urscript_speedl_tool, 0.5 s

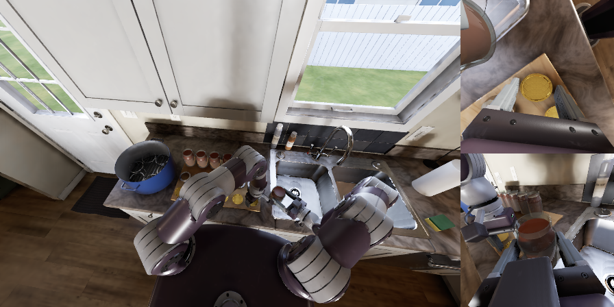R 263 779 333, -59 25 77, 79 0 61, 75. L 129 860 338, 0 100 0, -80 0 -60, 71. Base. Camera 895, 0 78 62, 100 0 0

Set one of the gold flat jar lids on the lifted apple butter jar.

speedl(in_tool([0.000, 0.000, 0.000, 0.00, 0.00, 0.00]), a=5) # right
rq_move(80) # right
speedl(in_tool([0.000, 0.000, -0.032, -0.01, 0.00, -0.01]), a=5) # left
rq_move(120) # left
set_base([0.000, 0.000, 0.000])
